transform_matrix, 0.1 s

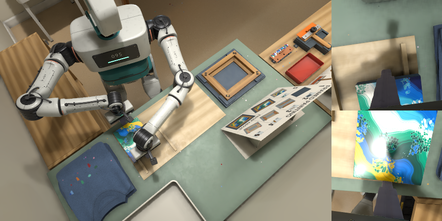R 366 -83 33, 2 -11 -99, 35 -93 11, 0. L 570 -5 36, 7 -9 -99, 35 -93 10, 0. Base. Camera 764 84 1027, -37 6 -93, 29 95 -5
right matrix: 0.937 0.348 0.020 0.366 0.348 -0.931 -0.110 -0.083 -0.019 0.110 -0.994 0.033; gripper: 0.000
left matrix: 0.935 0.348 0.065 0.570 0.353 -0.932 -0.086 -0.005 0.031 0.104 -0.994 0.036; gripper: 0.000
base: 0.000 0.000 0.000

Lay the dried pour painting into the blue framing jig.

right matrix: 0.938 0.344 0.041 0.372 0.347 -0.933 -0.100 -0.081 0.004 0.108 -0.994 0.034
left matrix: 0.939 0.341 0.043 0.564 0.344 -0.934 -0.093 -0.009 0.008 0.102 -0.995 0.035
